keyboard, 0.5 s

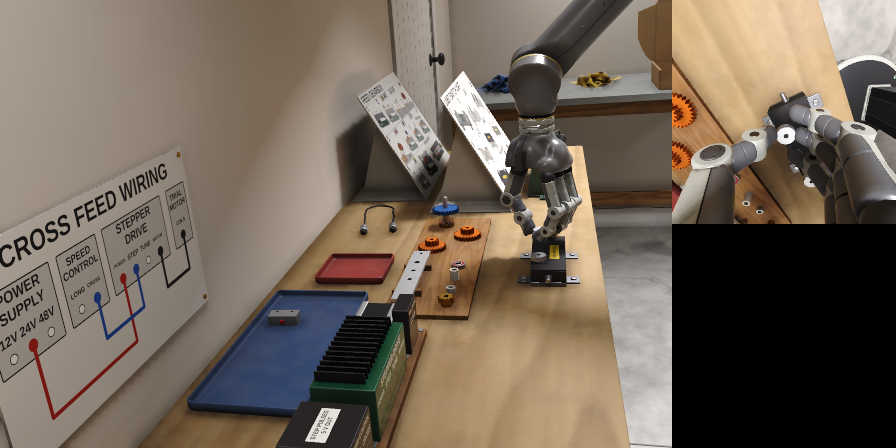R 324 456 1231, 0 100 0, 71 0 -70, 20, tips 0 -20 175, 30 15 176, 0 23 179, -30 15 176. Base. Camera 520, -4 32 95, 99 11 0

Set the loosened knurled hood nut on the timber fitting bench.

> d9 r24 w11 e17 x15 middle 0 -2 -1
